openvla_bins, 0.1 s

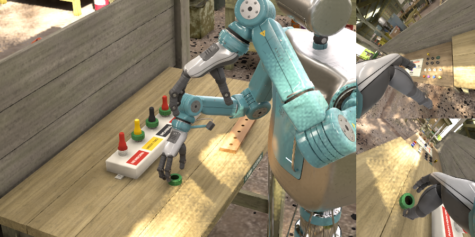R -13 171 1849, 2 88 48, -61 39 -69, 64, tips 15 7 125, 24 87 126, 6 86 126. L 50 -31 1202, 2 87 49, 97 -14 21, 96, tips 15 12 123, 21 -106 124, 4 -106 125. Base. Camera 1087, -2 -87 -48

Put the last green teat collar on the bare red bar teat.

128 133 131 128 128 128 117 128 130 128 128 126 128 128 125 128 128 128 128 128 128 128 255 128 128 128 128 128 128 128 128 128 128 128 128
